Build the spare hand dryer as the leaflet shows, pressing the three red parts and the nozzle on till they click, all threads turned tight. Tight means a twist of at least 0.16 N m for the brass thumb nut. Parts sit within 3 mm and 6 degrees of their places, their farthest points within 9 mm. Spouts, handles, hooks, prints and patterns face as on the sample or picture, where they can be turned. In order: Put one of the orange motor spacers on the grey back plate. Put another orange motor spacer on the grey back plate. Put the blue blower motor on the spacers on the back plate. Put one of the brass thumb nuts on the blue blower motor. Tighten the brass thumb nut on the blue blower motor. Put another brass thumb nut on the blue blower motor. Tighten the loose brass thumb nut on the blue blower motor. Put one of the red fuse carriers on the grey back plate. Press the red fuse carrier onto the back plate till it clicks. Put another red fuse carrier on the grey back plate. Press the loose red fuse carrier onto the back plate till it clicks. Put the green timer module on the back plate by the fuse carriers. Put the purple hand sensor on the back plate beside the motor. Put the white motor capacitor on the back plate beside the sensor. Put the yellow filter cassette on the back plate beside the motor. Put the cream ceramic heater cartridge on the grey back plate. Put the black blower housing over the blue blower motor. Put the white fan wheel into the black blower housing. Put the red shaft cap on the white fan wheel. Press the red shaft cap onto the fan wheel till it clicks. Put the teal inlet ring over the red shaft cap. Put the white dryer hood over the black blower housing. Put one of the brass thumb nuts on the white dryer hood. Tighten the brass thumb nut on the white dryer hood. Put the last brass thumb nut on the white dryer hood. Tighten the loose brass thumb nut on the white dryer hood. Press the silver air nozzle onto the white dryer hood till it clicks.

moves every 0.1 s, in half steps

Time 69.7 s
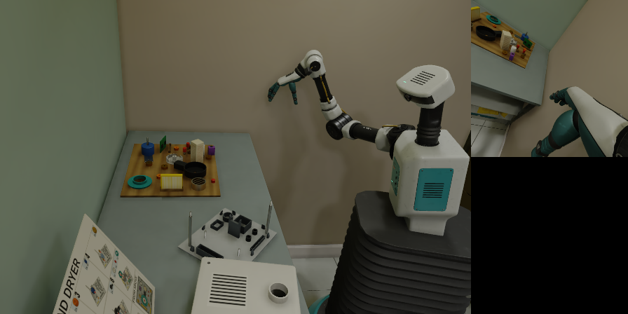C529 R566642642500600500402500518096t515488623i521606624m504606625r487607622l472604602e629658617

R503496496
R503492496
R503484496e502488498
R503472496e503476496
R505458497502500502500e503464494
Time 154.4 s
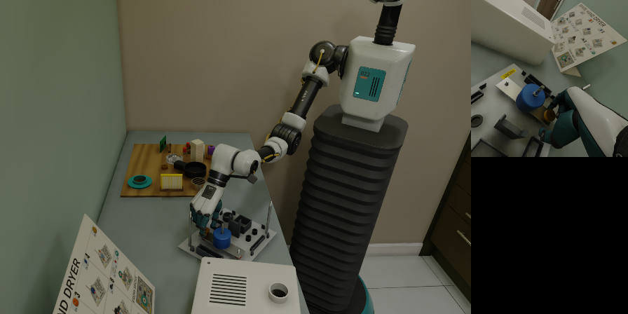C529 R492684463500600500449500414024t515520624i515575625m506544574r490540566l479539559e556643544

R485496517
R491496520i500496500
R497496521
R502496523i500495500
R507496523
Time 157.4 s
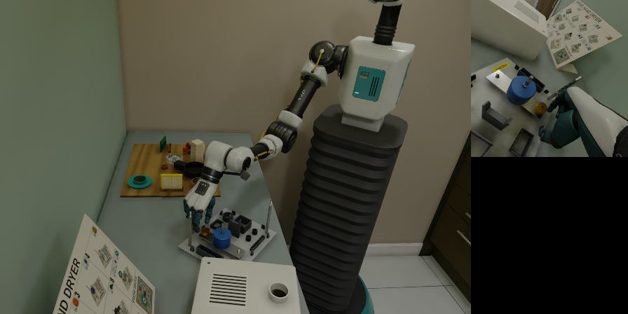C529 R487684466500600500449500414022t515520624i515571625m506544574r490540566l479539559e552643546

hold
hold
hold
hold
R502496501
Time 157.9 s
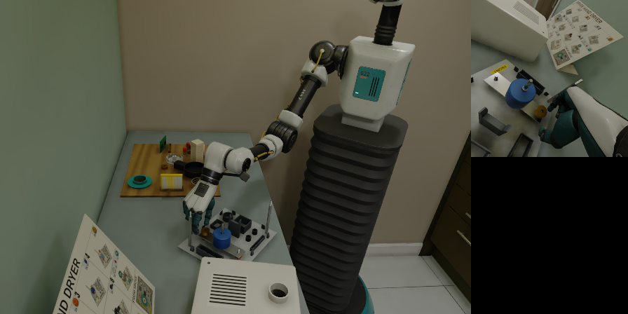C529 R487684465500600500449500414023t515520624i515573625m506544574r490540566l479539559e552642544

hold
R500496500
hold
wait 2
R519496482
R535496468
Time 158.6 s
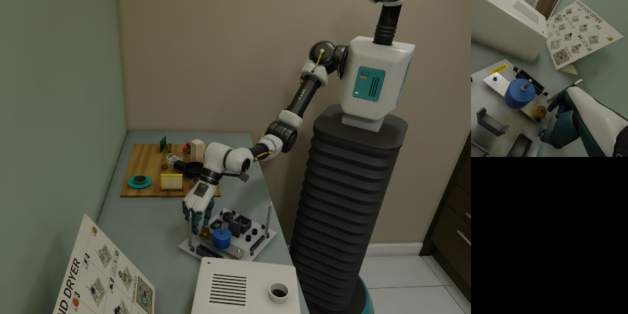C529 R487684464500600500449500414023t515520624i515573625m506544574r490540566l479539559e552641544

R551496475
R552496498
R534498516
R509496519
R490496513
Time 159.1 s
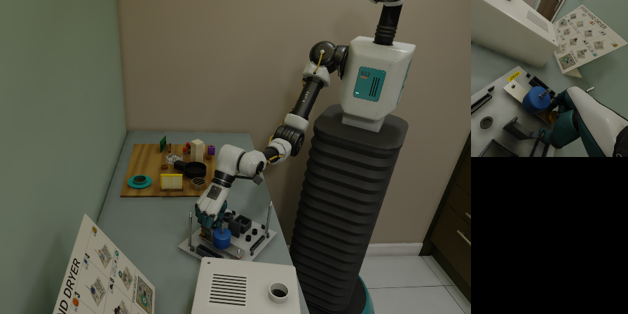C529 R496684463500600500449500414023t515520624i515573625m506544574r490540566l479539559e558645544

R483498503
R477498502
R477498507i499499500
R481496513
R485496517
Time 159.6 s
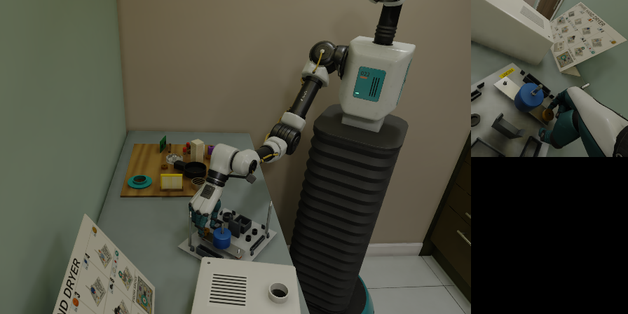C529 R491684464500600500449500414024t515520624i515575625m506544574r490540566l479539559e555643544

R492496521
R497496521i500496500
R503496521
R508496521
R502496519i500495500
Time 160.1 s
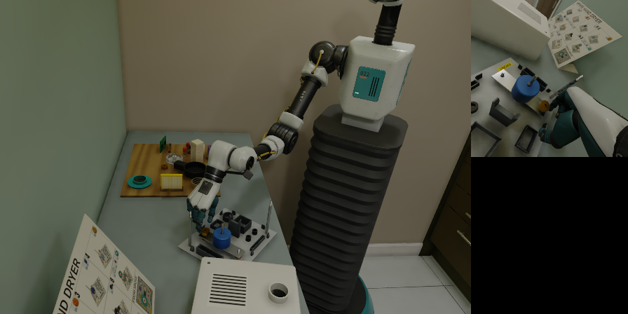C529 R489684469500600500449500414024t515520624i514575626m506544574r490540566l479539559e554645549

R491496509
R484498486
R487496461i500501500
R508496449i500502500
R530494454
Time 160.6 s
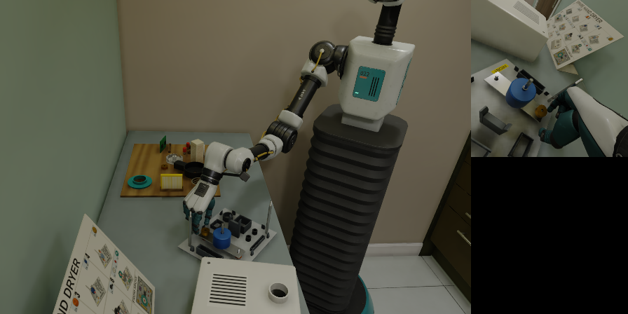C529 R487684464500600500449500414022t515520624i515572626m506544574r490540566l479539559e553641543

R548496478i500501500
R551494500
R534498516
R511496518
R490498513
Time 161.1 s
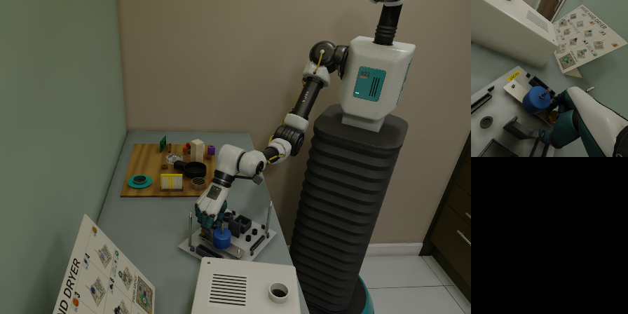C529 R496684463500600500449500414023t515520624i515573626m506544574r490540566l479539559e559645544

R481498502
R477498502
R479498508i499499499
R482496514
R485494517
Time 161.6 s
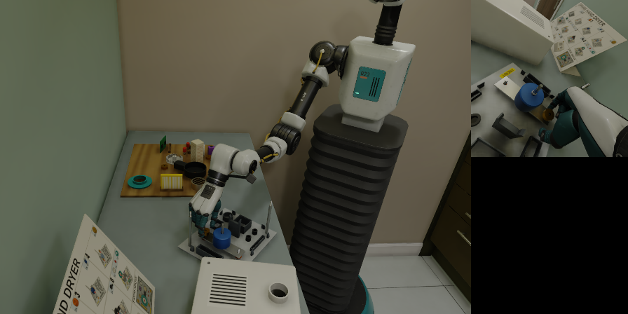C529 R491684464500600500449500414024t515520624i515576625m506544574r490540566l479539559e555643544

R491496520i500496499
R497496521
R503496521
R508496521i501496500
R500496518i501496500
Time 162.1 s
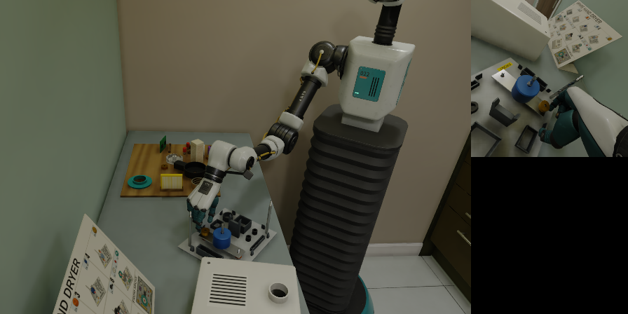C529 R489684469500600500449500414024t515520624i514574625m506544574r490540566l479539559e554645549

R490496511i501496500
R484496486
R489496462i500501500
R508496449
R530496454
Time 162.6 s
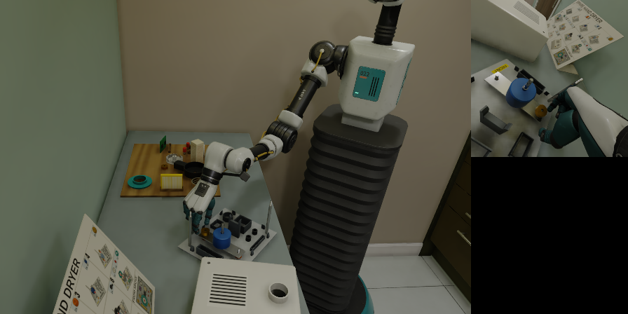C529 R487684464500600500449500414022t515520624i515572625m506544574r490540566l479539559e553641543

R549496476
R552494498
R534496518i500501500
R509496519
R490498513
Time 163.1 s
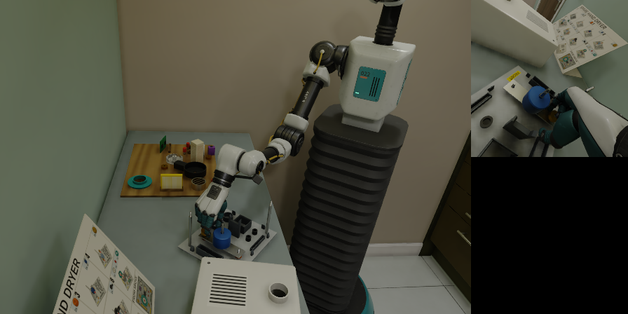C529 R496684463500600500449500414023t515520624i515573625m506544574r490540566l479539559e558645544

R483498503
R479498501
R477498507i499498500
R481496513
R485496517i499497500
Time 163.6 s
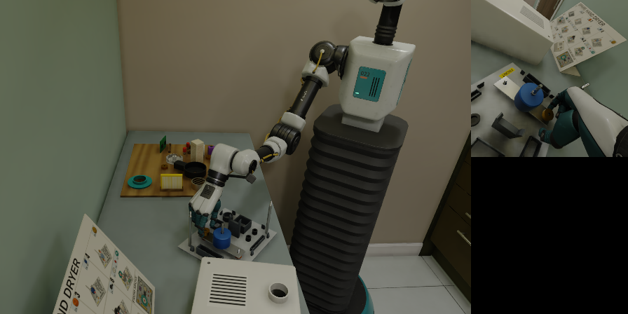C529 R491684464500600500449500414024t515520624i515576625m506544574r490540566l479539559e555643544

R493496519
R497496521i499496500
R502496523i500495500
R507496523
R500496518i501495500
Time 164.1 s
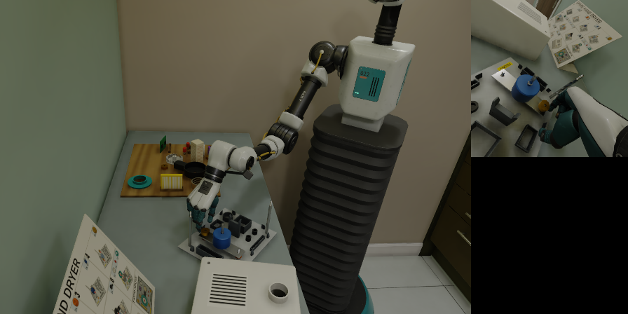C529 R489684469500600500449500414023t515520624i514573626m506544574r490540566l479539559e554645549

R489496508
R485498484i500501500
R486496465
R494494466i500502500
hold
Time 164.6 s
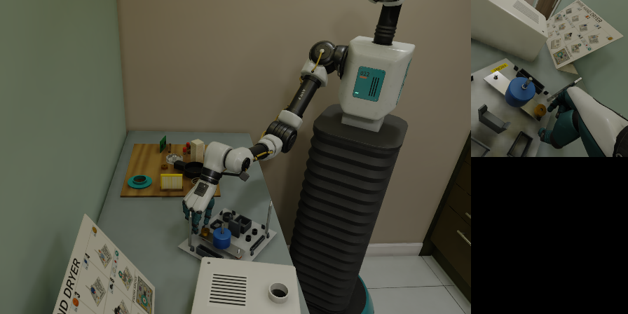C529 R486684465500600500449500414023t515520624i515572626m506544574r490540566l479539559e552641544

Ri500501500
hold
hold
hold
R517498482
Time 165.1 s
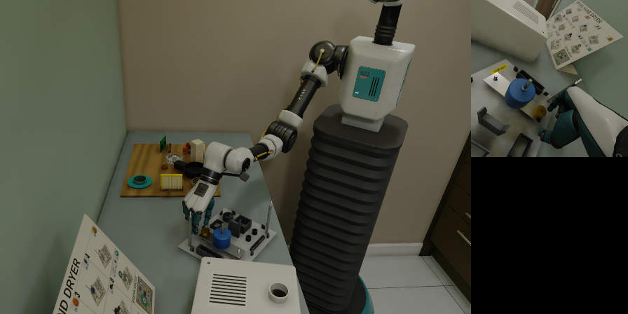C529 R486684465500600500449500414023t515520624i515573626m506544574r490540566l479539559e552642544

R535498468
R551496475
R552496498
R533496515
R509496519
